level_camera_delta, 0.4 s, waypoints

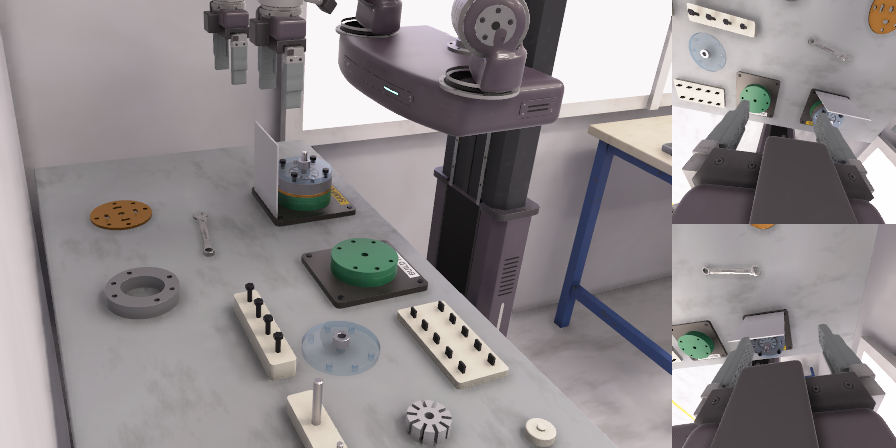R -188 399 1361, 0 100 0, -44 0 90, 94. L -72 351 1099, 0 100 0, -44 0 90, 94. Base. Camera 1527, 3 47 88, 100 -6 0

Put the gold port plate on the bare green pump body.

R500500500500500500500 L500500500500500500500 B542428483
